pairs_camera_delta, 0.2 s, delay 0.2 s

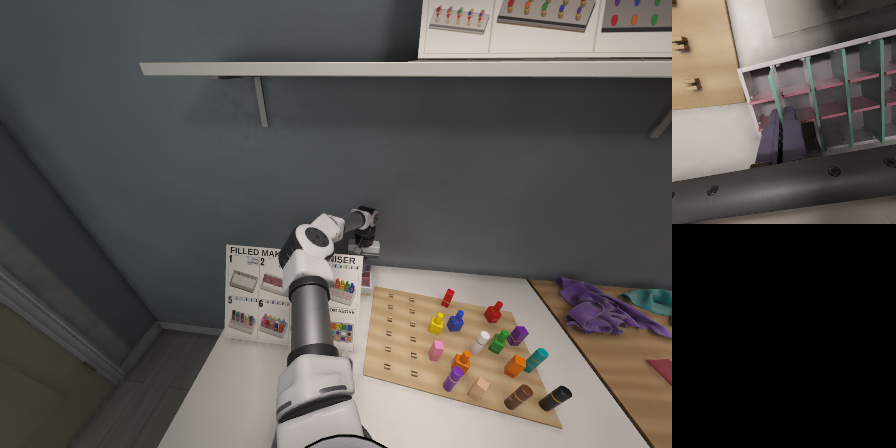R 98 176 859, -2 90 44, -99 -8 11, 2. Base. Camera 712, 0 -82 -57

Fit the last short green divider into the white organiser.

position x=-1 y=+5 z=+4 rotation rx=+0.0 ry=-0.5 rz=-0.3 grip=-2 | base forward=+0 left=+0 turn_left=+0.0
